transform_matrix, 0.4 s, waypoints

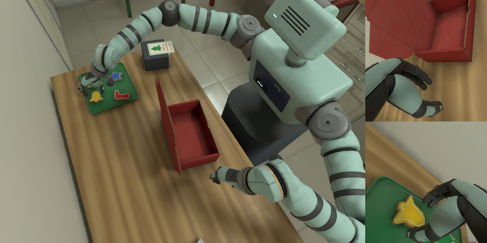R 742 -339 32, 0 0 -100, 96 -29 0, 49, tips 13 8 104, 17 70 105, 3 71 105. L 471 227 129, -10 13 -99, -62 76 17, 32, tips 13 -16 104, 18 -62 106, 4 -61 106. Base. Camera 680 285 759, -25 -41 -87, -89 44 5
right matrix: 0.292 0.956 -0.002 0.742 0.956 -0.292 -0.002 -0.339 -0.002 -0.002 -1.000 0.032; gripper: 0.049; thumb: 0.013 0.008 0.104; index: 0.017 0.070 0.105; middle: 0.003 0.071 0.105
left matrix: -0.776 -0.622 -0.104 0.471 -0.631 0.765 0.131 0.227 -0.002 0.167 -0.986 0.129; gripper: 0.032; thumb: 0.013 -0.016 0.104; index: 0.018 -0.062 0.106; middle: 0.004 -0.061 0.106
base: 0.000 0.000 0.000

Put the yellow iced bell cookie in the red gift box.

right matrix: 0.292 0.956 -0.001 0.742 0.956 -0.292 -0.001 -0.338 -0.001 -0.001 -1.000 0.017; gripper: 0.050; middle: 0.003 0.070 0.105
left gripper: 0.033; thumb: 0.012 -0.017 0.104; middle: 0.004 -0.061 0.105
